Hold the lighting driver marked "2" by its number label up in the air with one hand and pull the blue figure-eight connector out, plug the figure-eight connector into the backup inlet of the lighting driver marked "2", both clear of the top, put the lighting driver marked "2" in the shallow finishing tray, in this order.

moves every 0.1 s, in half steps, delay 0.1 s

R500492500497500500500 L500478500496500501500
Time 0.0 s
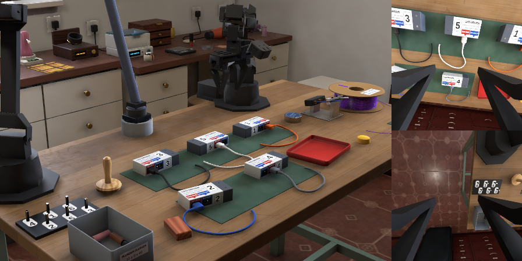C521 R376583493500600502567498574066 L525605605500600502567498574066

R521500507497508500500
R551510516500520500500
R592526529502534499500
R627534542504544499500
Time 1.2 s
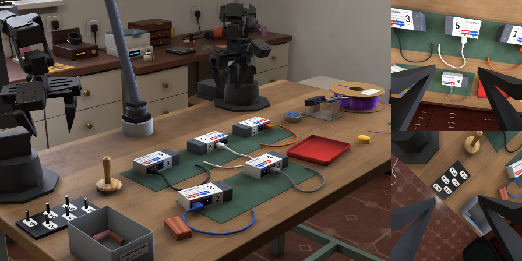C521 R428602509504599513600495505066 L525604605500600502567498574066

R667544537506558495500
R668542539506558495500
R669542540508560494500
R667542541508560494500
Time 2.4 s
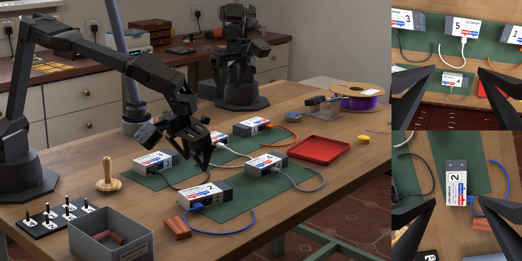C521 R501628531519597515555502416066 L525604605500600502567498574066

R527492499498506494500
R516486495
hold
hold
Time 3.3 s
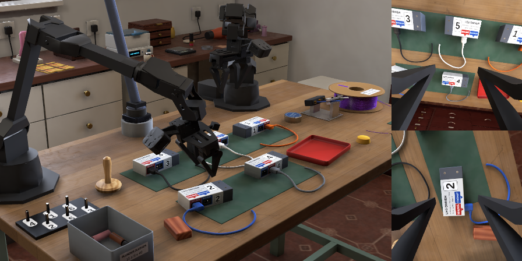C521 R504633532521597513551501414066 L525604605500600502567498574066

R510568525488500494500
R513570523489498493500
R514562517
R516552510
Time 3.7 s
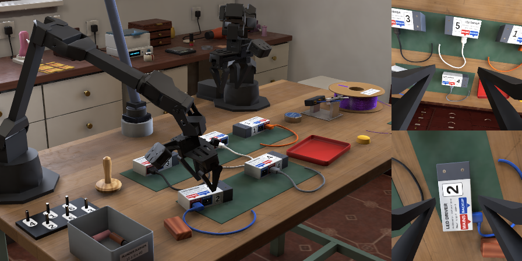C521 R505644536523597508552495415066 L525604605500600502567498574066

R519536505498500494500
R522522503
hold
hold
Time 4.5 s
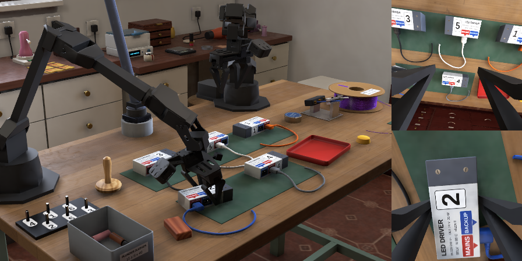C521 R508652537524597507552493415058 L525604605500600502567498574066

R510488497499502496460
R510488497499502496490
R510488497499502496490
R510488497499502496490
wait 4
R507446499499494493500 L500476510488502507500
R504404499499486488500 L500468520481502515500
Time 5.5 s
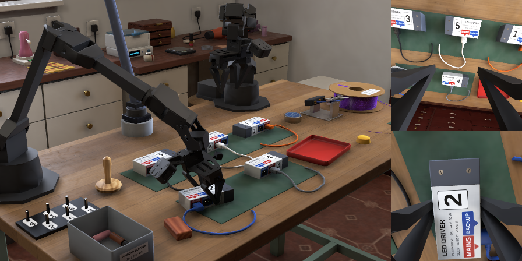C521 R508652537525597507552493415055 L525605605500600502567499574066

R505360503498476484500 L501456530473504524500
R513326513497468477500 L503444536467504529500
R508338542497458474500 L504446540464504531500
R498364578497448477500 L501448543462504532500
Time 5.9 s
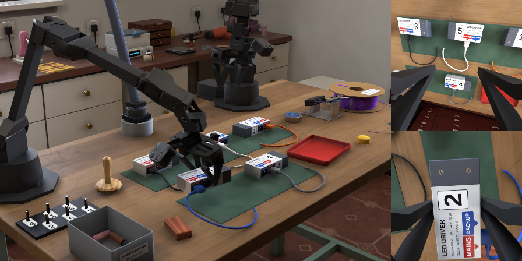C521 R507638539526596511564491423055 L524604609489599492569514572066

R497388609497444474500 L499450544460504534500
R494406632497440474500 L497452545463504534500
R492418639498440471500 L496452544463504534500
R490424640498440471500 L497452541464504536500
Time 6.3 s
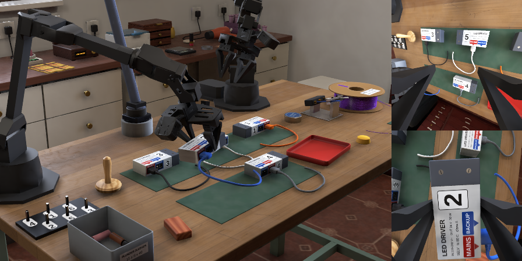C521 R505626555530593519584483448055 L524600616471593476566538565066

R490430640498442471500 L497454541464504536500
R490432643499442473500 L497456541464502536464
R494426645499440470500 L498456542463502534500
R497420645501440469500 L496458544465502533500
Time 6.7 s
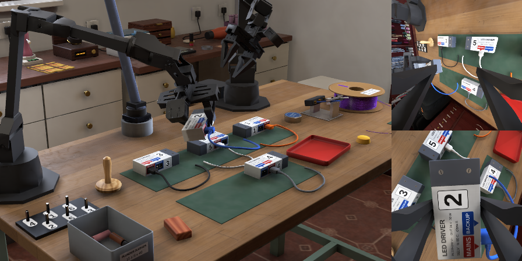C521 R503620577532590528594473479055 L524597623454580462559560554057

R496426643499440470500 L495458542466502534500
R496434643502440473500 L495462539466502534500
R491436647500440474500 L494466538466502534500
R489438648501438476500 L490476533468502533500
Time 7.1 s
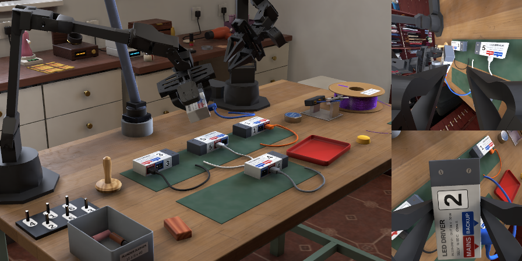C521 R501614600531587539592462513055 L523593629440563452549577540030

R487444648500438477500 L484494518479500525500
R486446644500440477500 L478512502490498516500
R488452624501450479500 L482512494
R490458600502460483500
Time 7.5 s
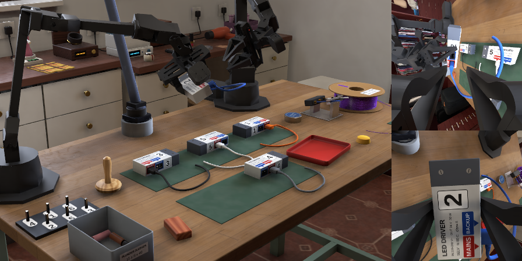C521 R498608623525585547577454543055 L521594632432550446539586532030

R497464564503476488500
R502470532504488492500
L497494500
hold
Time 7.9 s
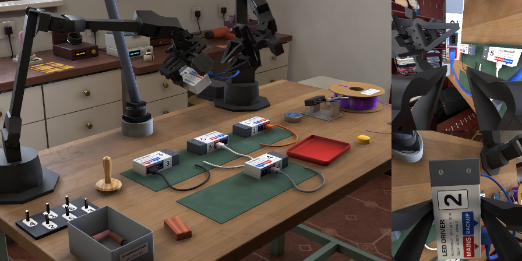C521 R496607633521584550569451554055 L520596631432550446538587532030

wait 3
L484488492497504502500
L469486484498508504500
L453488476499514506500
L444492470499514506500
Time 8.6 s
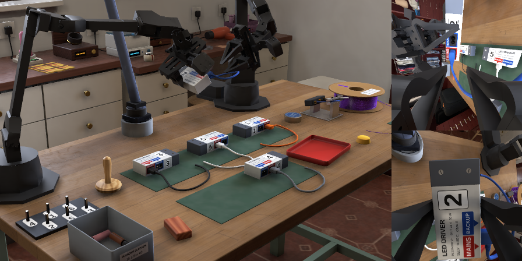C521 R496607633521584550569451554055 L519596631431550447538587532030

L448498470
L455502469497506502500
L467500470
L476496476
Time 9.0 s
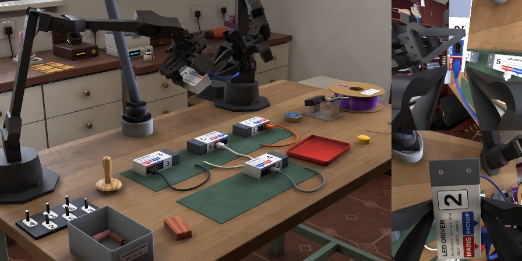C521 R496607633521584550569451554055 L510598627427549453538587531030

L484492482
hold
hold
hold
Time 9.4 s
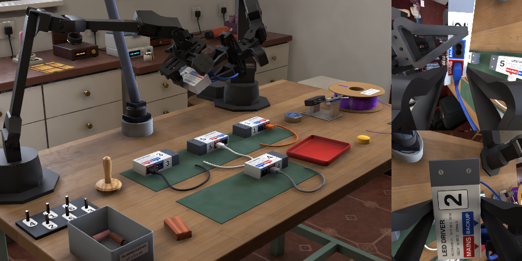C521 R496607633521584550569451554055 L508600625427549453539587531030

L498482494494500499470
hold
hold
L498482494
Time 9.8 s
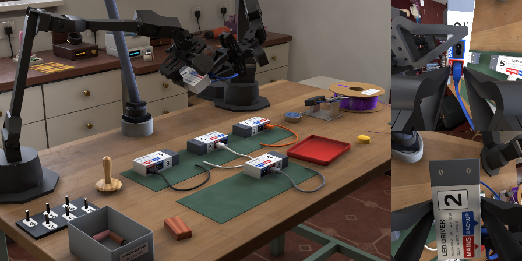C521 R496607633521584550569451554055 L508600625427550453539587531016

hold
hold
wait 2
R507478505503500495510 L498480494494500502500
R507480502503500495504 L497478492
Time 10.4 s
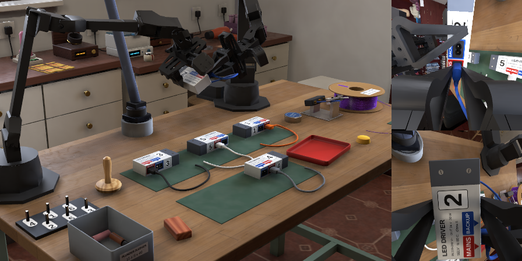C521 R496607633521584550569451554055 L508600625427550453539587531011

R507482502 L497476492495498504500
R507482502502500496500 L497474492
R501480502 L495474491497498505500
R498478501502502496500
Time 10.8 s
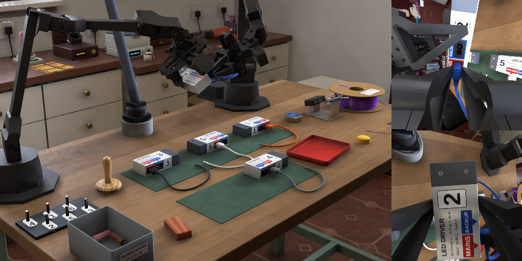C521 R496606633521584550568451554059 L508600625427550453539587531011

R495476504
R492476506 L495476494
hold
hold
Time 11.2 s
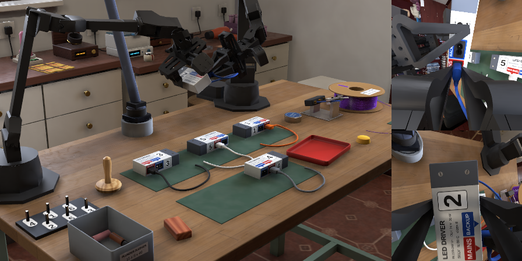C521 R496607633521584550569451553059 L508600625427549453539587531011

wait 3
R497470505
R493470508
hold
R492470506504500492460
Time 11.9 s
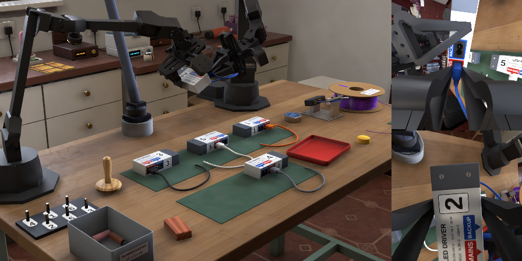C521 R495607633521584549570452553059 L508600625427549453539587531011

R497468502504500492460 L496478495
R497466500504500492460
R500464500504500492490 L499482496
R500462500504500492490 L501484494496500501500
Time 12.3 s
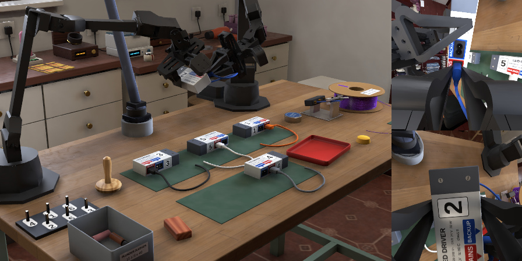C521 R495607634521584550569452553055 L507600625427549453539587531011

R500462500504500492490
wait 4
R499472496503504498500 L513482490496496501500
R495482491502506503500 L526478487493492501500
R494490487502508506500 L537472486493490501500
R490496485500512510500 L546468484491488502500
R489500483500514513500 L554462485
R488504481500516516500 L562458485490486500500
R488506479 L567458485490484500500
R489510476499518518500 L573458483490480500500
R487512474499520518500 L576458481
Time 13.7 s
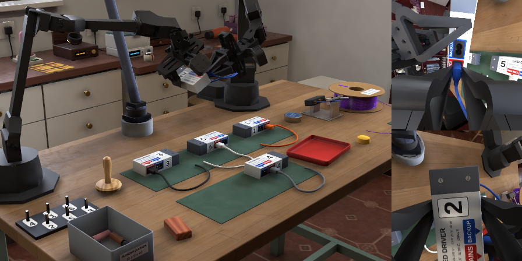C521 R494607634520584550569452554055 L507600625426549454539587530011

R487514474498520520500 L581456480
hold
hold
hold
hold
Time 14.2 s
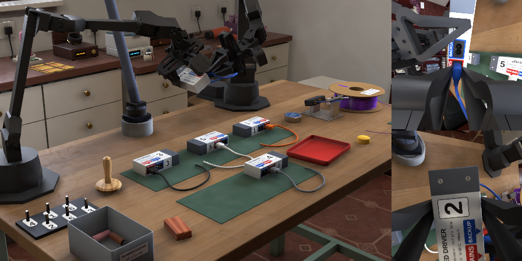C521 R494607634520585550569452554055 L507600625426549454539587531011

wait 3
R488524466496522524500 L575456479483476498500
R489532460494524528500 L572456479479476496500
R488536459495526529500 L574454480478474497500
R491528472496518521500 L564452485479478499500
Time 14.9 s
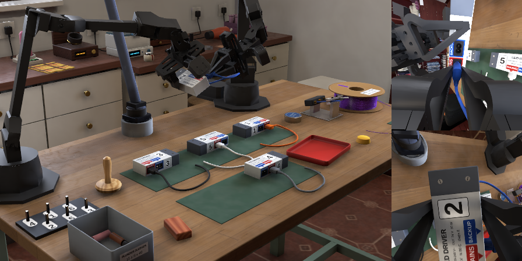C521 R493610631516587547577460549055 L512599624429549449539587529011

R494504492499504506500 L524468499487490500500
R496496498500502503500 L508474504
hold
hold
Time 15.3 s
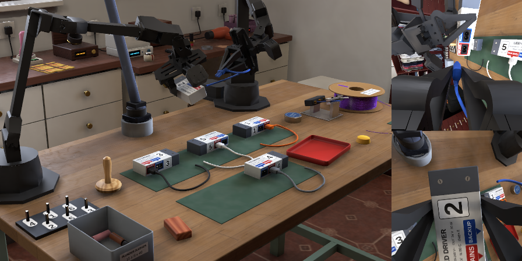C521 R492614628513589544582465546055 L517596623433547442538588528011

hold
R500488500
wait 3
L486492508497508505500
L470508511497514512500
L461520515498520514500
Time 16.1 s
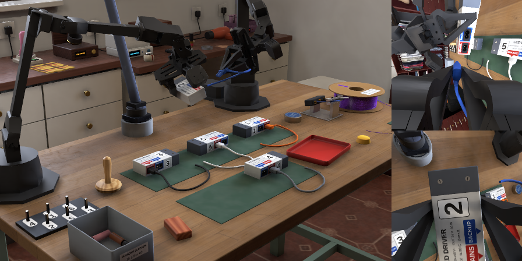C521 R492614628512589544582466546055 L517596623433546442537589528011

L458528515501520517500
L460524517499520518500
L461520515498518517500
L464518516500516516500
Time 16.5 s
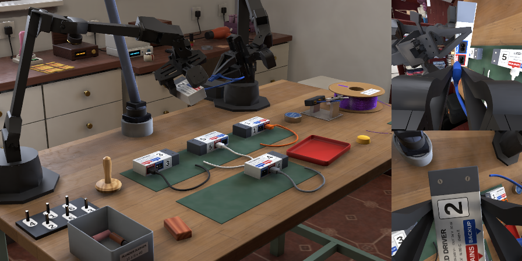C521 R492614628512589544582466546055 L512601625424541449533591523011

L467514516498514514500
L473510514499512511500
L479504509
L486496498497504505500
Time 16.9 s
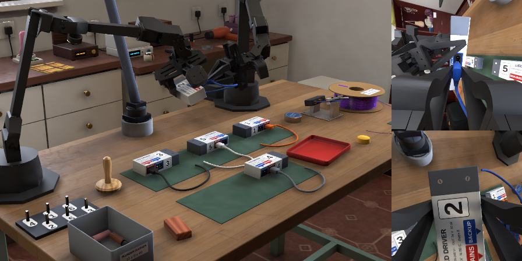C521 R492614628512589544582466546055 L507605627417535456529594521011

L490490490494502502500
L491488489
hold
hold
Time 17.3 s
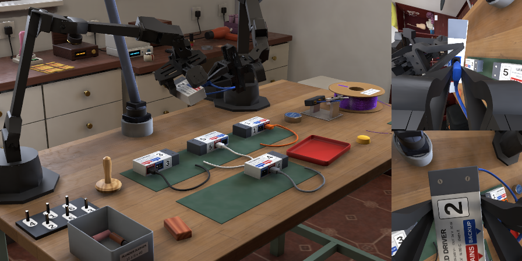C521 R492614628512589544582466546055 L505606627416534457528594520011

hold
hold
L499484493
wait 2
L495484494496504501500
L489484493497506502500
L487486490
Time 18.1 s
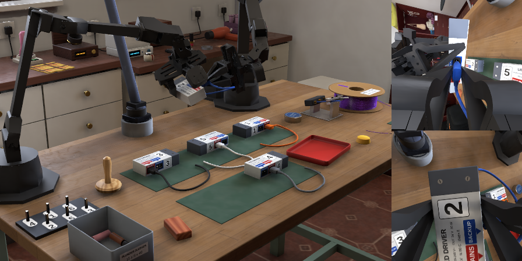C521 R492614628512589544582466546055 L505606627416534457528594520011

L484488490496502501500
L482490486
L482490484
L483488485
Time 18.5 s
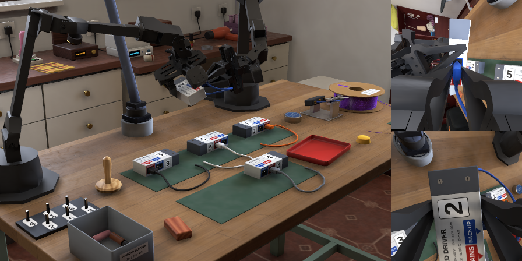C521 R492614628512589544582466546055 L503606626415534459528594520011

hold
hold
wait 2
R508478507504498492500 L470488498494506502500
R515470506506498488500 L451492503496510501500
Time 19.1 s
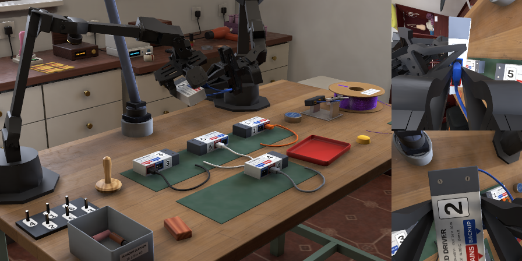C521 R492614628512589544583467546055 L503607625416534458528594520011

R523460507509498483500 L427496511496516501500
R532450508510498477500 L406500523497520502500
R539440507512498473500 L388502535498526501500
R542434508512496470500 L373504546498530501500
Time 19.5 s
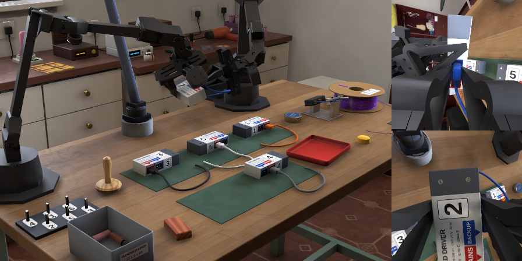C521 R493614628513589544582466545055 L502607624416534458528594520011

R542432508 L370504551500534500500
R539436505 L377502551498532501500
R529446505510496480500 L404498537498526501500
R502480503502500496500 L500484497496500501500
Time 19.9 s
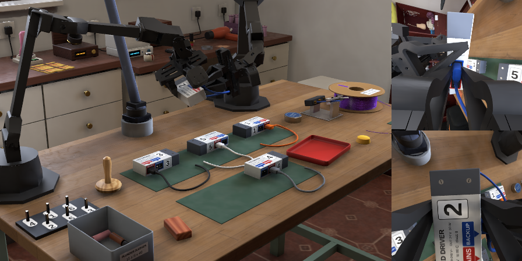C521 R493614628513589544582465545055 L501607623416533457527594520011

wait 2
L502484499
hold
L503484498
R505476503506502495500 L510484497494498499500
R504474505 L516482495
L521482494494496499500
hold
R507472505507500492500 L510484497494498499500
R508470504 L503486500494500499500
R509468505508502491500 L500486500
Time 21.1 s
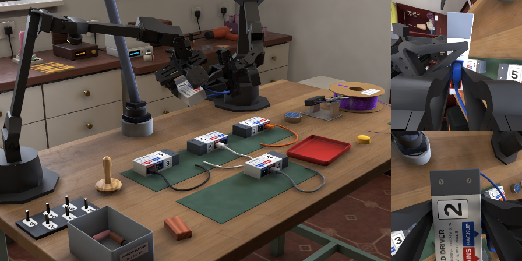C521 R493614628514589544582465545055 L501607623416533457527594520011

L498486501
hold
R507468505
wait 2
R509466505 L498484501494502499516
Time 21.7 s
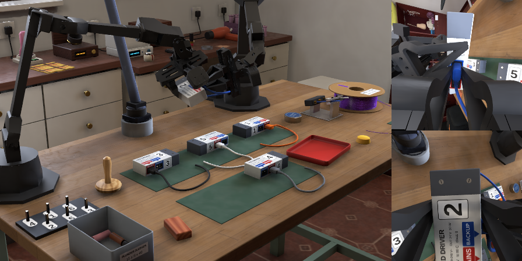C521 R493614628514588545582464545055 L502607623416533457527594520011

R512466503508502491500 L506484501
R521466488508508494500 L536476497494508502500
R529468472504518499500 L562464492494516499500
R542466449503530508500 L571454490489522476500
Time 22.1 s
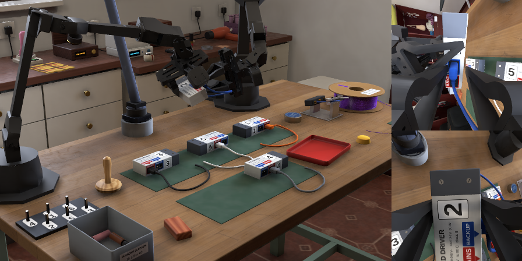C521 R494614628515587546582463543055 L504607624415533459528594518027

R549464433501536512500 L563450493484524447500
R553466428501536514500 L543450497477526426500
R553468425500536516500 L529446498471526418539
R552468426500536516500 L526446487464526416500
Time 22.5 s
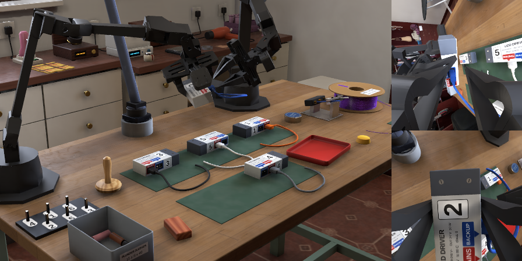C521 R501611618516589543592471526055 L514604623422554469554583509027

R552468426500538516500 L526450475460524417500
R553468428500538516500 L525460455457522419500
R551470429500538516500 L521466440454520422500
R548470429498538517500 L514464428449518426500
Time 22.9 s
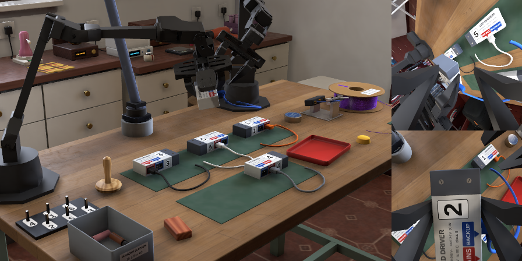C521 R509610606514591539598483505055 L518601619449579466585550488059

R545470431498536517500 L509464424446518428500
R540470441500530513500 L507464438450514440500
R533474451499524508500 L507462457459510454500
R522476470 L506464475471506472500
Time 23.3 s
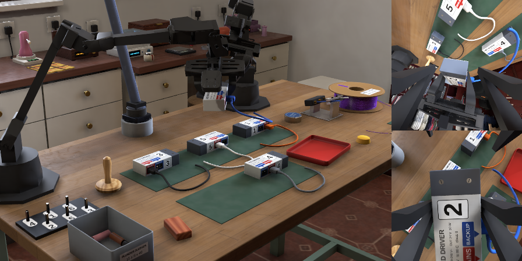C521 R516608595510593535599495485055 L520598609476583450595510471066

hold
L502472496
hold
hold
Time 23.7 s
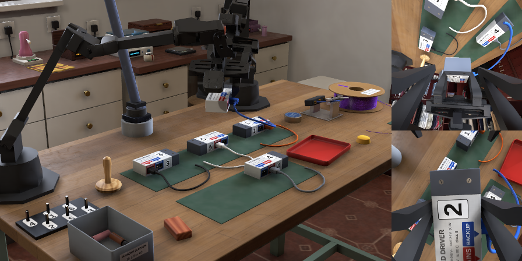C521 R517608592509594534598497481055 L521597607483581444595499469066

hold
hold
hold
hold
L494480487496494498500
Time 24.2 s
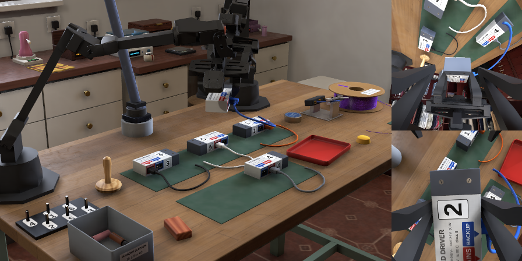C521 R517608592509594534598497481055 L521597607483581444595499469066

L491488469499490496500
L484500454501486494500
L483512450502488493500
L486516453499492496500
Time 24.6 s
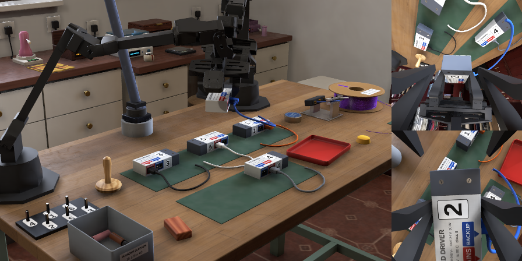C521 R517608592509594534598497481055 L520599602488582445597498475066

L489516460496496498500
L494510469
R504478502 L496502475
L496492482
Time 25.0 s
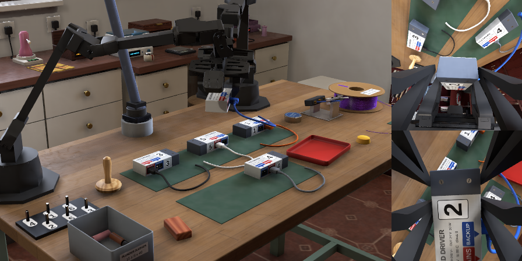C521 R517608592509594534598497481055 L519604597491583446597496477066

L497486487493500501460
L497482490493500501460
L498480491494500502460
L497480492496500501460
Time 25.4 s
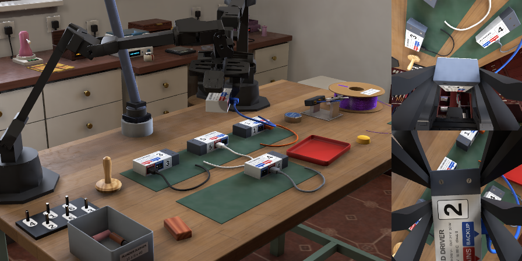C521 R517608592509594534598497481055 L519605596491583445597496478055

L497480492496500501490
L496480495496500501490
L496480495494500502490
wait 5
R504478505502500496511
R502474503503500495500 L498480494496500501500
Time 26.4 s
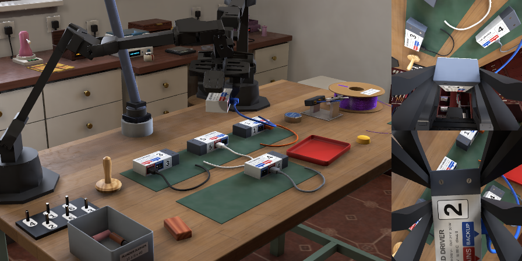C521 R517608592509594533598497481055 L519605596491583445597496478055

R499454496515500490500
R492430483529500488500 L503480498494502499500
R482402461546500484500 L525478506491506502500
R470376439554500481500 L555480518490510503500
